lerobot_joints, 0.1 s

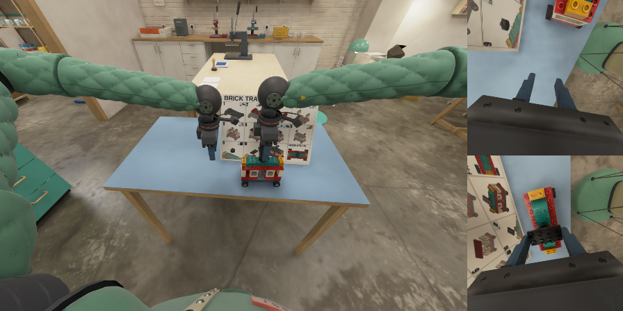R joints 109 37 -105 127 -80 79 -10, 577 -55 161, 0 0 -100, -99 -11 0, 63. L joints 109 46 -109 130 97 -78 -3, 576 136 133, 0 1 -100, -99 -11 0, 40. Torso joints 557. Base. Head 6 43. Camera 144 9 541, 72 8 -69, 11 -99 0
{"right_j1.pos": 109.2, "right_j2.pos": 37.4, "right_j3.pos": -104.9, "right_j4.pos": 126.8, "right_j5.pos": -79.8, "right_j6.pos": 78.7, "right_j7.pos": -9.8, "right_grip.pos": 57, "left_j1.pos": 109.5, "left_j2.pos": 46.5, "left_j3.pos": -109.3, "left_j4.pos": 130.0, "left_j5.pos": 96.7, "left_j6.pos": -78.1, "left_j7.pos": -2.9, "left_grip.pos": 36, "t1.pos": 556.9, "forward.pos": 0.0, "left.pos": 0.0, "turn_left.pos": 0.0, "pan.pos": 6.1, "tilt.pos": 43.1}

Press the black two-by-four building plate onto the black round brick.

{"right_j1.pos": 109.2, "right_j2.pos": 37.3, "right_j3.pos": -104.9, "right_j4.pos": 126.7, "right_j5.pos": -79.8, "right_j6.pos": 78.7, "right_j7.pos": -9.9, "right_grip.pos": 48, "left_j1.pos": 109.5, "left_j2.pos": 46.4, "left_j3.pos": -109.2, "left_j4.pos": 130.0, "left_j5.pos": 96.7, "left_j6.pos": -78.1, "left_j7.pos": -2.9, "left_grip.pos": 36, "t1.pos": 556.9, "forward.pos": 0.0, "left.pos": 0.0, "turn_left.pos": 0.0, "pan.pos": 6.2, "tilt.pos": 43.1}
